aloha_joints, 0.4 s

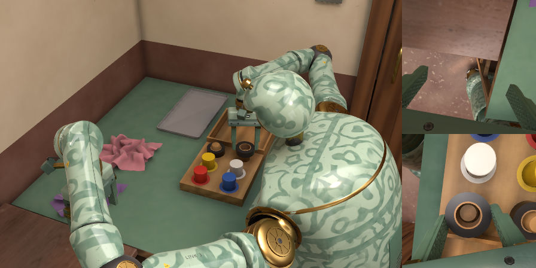R joints 130 72 -99 139 142 -98 -21, 377 -229 83, -10 23 -97, 89 45 1, 59. L joints 147 59 -100 103 164 -135 96, 502 317 224, 0 0 -100, 0 -100 0, 110. Torso joints 137. Base. Camera -40 808 955, 39 -70 -59, -88 -47 -3
[2.559, 1.025, -1.753, 1.794, 2.867, -2.362, 1.683, 1.00, 2.264, 1.260, -1.731, 2.428, 2.481, -1.719, -0.359, 0.53, 0.137, 0.000, 0.000, 0.000]

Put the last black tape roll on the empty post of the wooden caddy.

[2.559, 1.025, -1.753, 1.794, 2.867, -2.362, 1.683, 1.00, 2.229, 1.265, -1.740, 2.436, 2.433, -1.694, -0.372, 0.44, 0.137, 0.000, 0.000, 0.000]
